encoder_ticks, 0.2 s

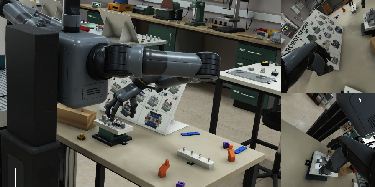R joints 75 65 -92 120 -56 65 67, 283 -54 126, 1 19 -98, -96 28 4, 81, tips 17 -1 124, 28 95 125, 6 98 124, -13 41 66. L joints 78 112 -95 134 111 -32 -27, 451 301 156, 0 0 -100, -64 77 0, 19, tips 17 -29 123, 25 -64 125, 6 -64 125, -13 -41 67. Torso joints 704. Base. Camera -892 -1221 734, 71 64 -29, 69 -72 8
2896,2787,999,3414,1411,2793,2805,81,17,-1,124,28,95,125,6,98,124,-13,41,66,2941,3326,973,3567,3308,1680,1744,19,17,-29,123,25,-64,125,6,-64,125,-13,-41,67,704,0,0,2048

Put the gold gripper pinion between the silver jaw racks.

2908,2793,977,3476,1380,2756,2866,63,17,10,124,27,85,125,6,87,124,-13,41,66,2945,3330,976,3569,3313,1674,1743,19,17,-29,123,25,-65,125,6,-64,125,-13,-41,67,701,0,0,2048
